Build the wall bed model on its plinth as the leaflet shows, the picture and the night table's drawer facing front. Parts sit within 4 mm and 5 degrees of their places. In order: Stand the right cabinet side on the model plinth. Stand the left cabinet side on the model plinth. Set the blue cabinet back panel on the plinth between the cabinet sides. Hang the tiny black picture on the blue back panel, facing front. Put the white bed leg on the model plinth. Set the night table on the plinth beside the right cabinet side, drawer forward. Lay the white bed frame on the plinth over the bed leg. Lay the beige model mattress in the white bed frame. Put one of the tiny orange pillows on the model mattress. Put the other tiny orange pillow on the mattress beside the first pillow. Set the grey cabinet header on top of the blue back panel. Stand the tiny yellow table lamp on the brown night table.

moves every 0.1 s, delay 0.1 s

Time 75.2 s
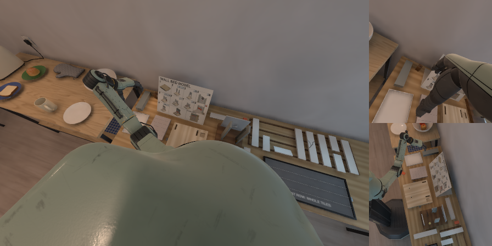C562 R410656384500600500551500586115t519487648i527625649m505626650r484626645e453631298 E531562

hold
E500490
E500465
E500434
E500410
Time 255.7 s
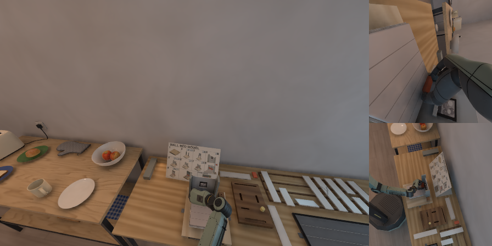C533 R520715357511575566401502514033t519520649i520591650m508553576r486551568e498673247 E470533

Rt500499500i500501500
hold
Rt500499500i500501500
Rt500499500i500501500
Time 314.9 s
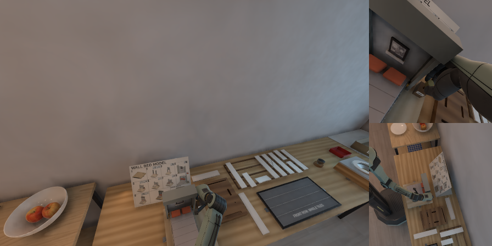C533 R523715349499600503474497596013t519540648i531571650m508573650r486552567e496673245 E470533

R500502500
hold
R500502500
R500502500
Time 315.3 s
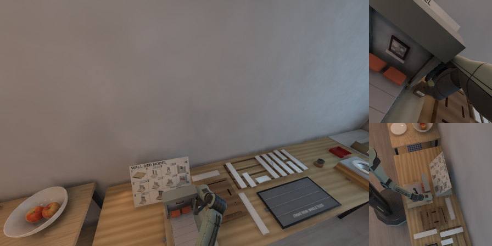C533 R523716349499600503474497596013t519540648i531571650m508573650r486552567e496673245 E470533

R500503500
R500504500
R500503500
hold
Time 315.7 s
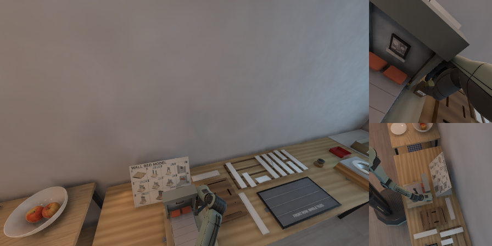C533 R523718349499600503474497596013t519540648i531571650m508573650r486552567e496673245 E470533

hold
hold
hold
R499501500
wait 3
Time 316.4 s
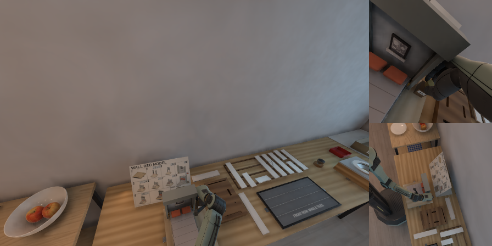C533 R523718349499600503474497596013t519540648i531571650m508573650r486552567e496673244 E470533

Rt502511497i498494498m500494498
Rt500500501i500499500m500499500
Rt500499500i500501500m500501500
hold
Rt500500499i500501500m500501500
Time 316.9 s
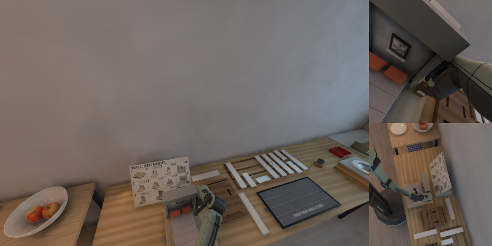C533 R523718349499600503474496596016t519538649i532571650m508573650r486552567e496673245 E470533

Ri500501500m500501500
Rt500496500i500506500m500505500r500500501
Rt500491500i500512499m500510499r500498505
Rt500491500r500497508
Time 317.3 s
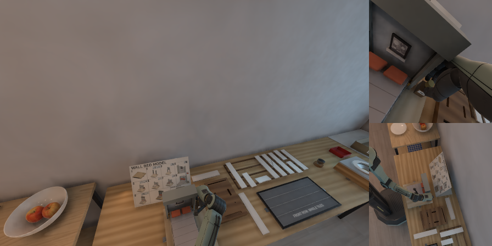C533 R523718349499600503474497596019t519536648i532574650m508576650r486552567e496673244 E470533

R500500500t500495500i499506500m500505500r500497508
Rm500500501r500499507
hold
R500496500i500499500m500499500r500500503
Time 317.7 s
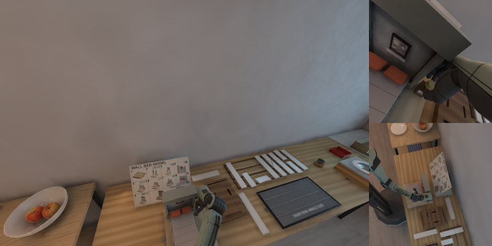C533 R523718349499600503474497596036t519528648i531584650m508584650r486548578e496673244 E470533

R501488500
R504481499
R507477497
R511477490
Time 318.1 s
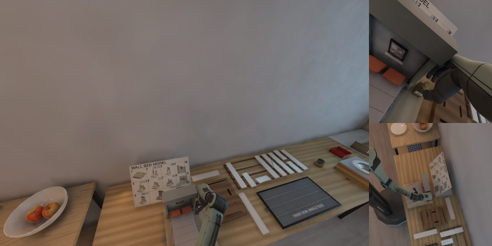C533 R523713349499600503474496596036t519529648i531583650m508583650r486548580e496673245 E470533

R515480477
R516483466499500500500
R516483461
R514485458498500500500
